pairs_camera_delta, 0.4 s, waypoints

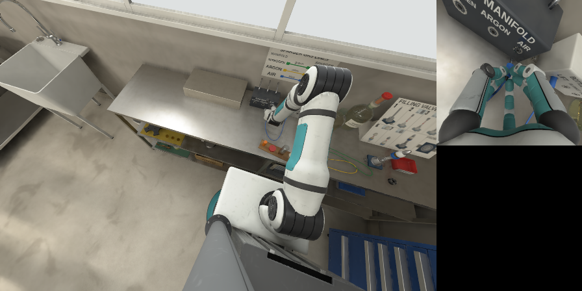R 371 -229 1030, 23 -33 92, 83 56 -1, 13, tips 0 -14 147, 14 -4 146, 8 11 147, -9 13 148, -15 -6 147. Base. Camera 908, 0 -40 -92

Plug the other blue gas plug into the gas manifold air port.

position x=+0 y=-3 z=-7 grip=-1 thumb thumb_x=+0 thumb_y=+1 thumb_z=+0 index index_x=+0 index_y=+0 index_z=+0 middle middle_x=+0 middle_y=+0 middle_z=+0 ring ring_x=+0 ring_y=-4 ring_z=-1 little little_x=+1 little_y=+4 little_z=-1 | base forward=+0 left=+0 turn_left=+0.0
